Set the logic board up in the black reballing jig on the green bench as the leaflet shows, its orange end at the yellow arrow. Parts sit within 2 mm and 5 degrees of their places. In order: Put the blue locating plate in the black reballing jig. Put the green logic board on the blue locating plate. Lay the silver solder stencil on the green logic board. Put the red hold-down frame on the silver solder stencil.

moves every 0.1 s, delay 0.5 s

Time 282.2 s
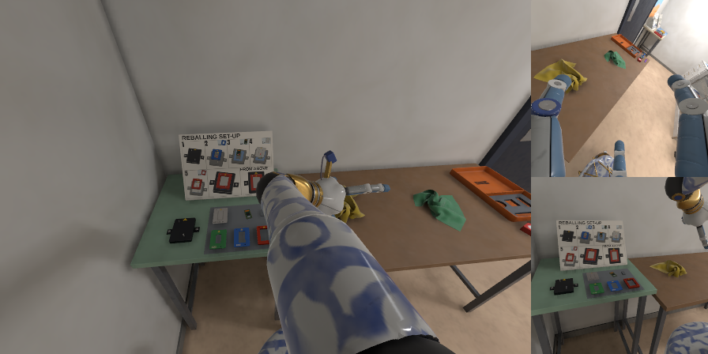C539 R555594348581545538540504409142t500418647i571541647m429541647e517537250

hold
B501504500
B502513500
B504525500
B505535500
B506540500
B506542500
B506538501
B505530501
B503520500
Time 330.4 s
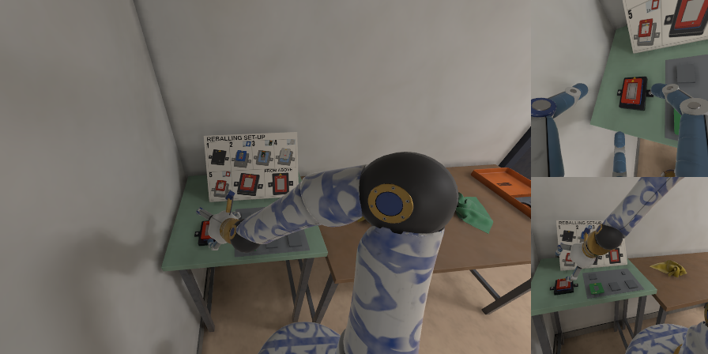C539 R457635364449558564567573487101t500442646i550529646m449529646e539541296

done
